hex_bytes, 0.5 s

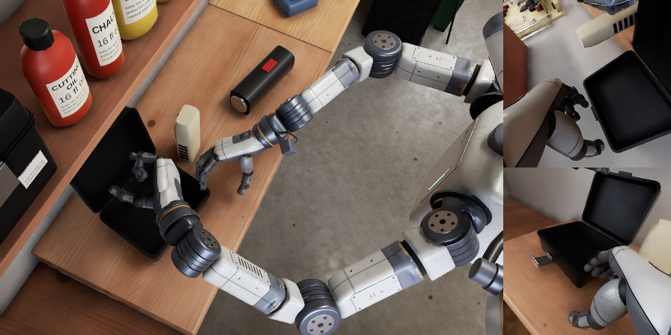R 10 930 432, -19 84 -50, -98 -18 7, 67, tips 15 6 124, 21 88 126, 4 88 125, -12 89 122, -27 90 109. L -165 777 379, -90 26 34, -35 0 -94, 37, tips 15 -12 125, 15 -84 126, 6 -43 81, -10 -39 70, -21 -38 61. Camera 981, 7 89 46, 100 -8 0

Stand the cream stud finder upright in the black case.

7FF8007FF8008008005008008008008008008008008008008008008008008008008007FF8018008008000007FE8C17EC84074B7DD7EA4FD9937E34B4A197A04F2A10
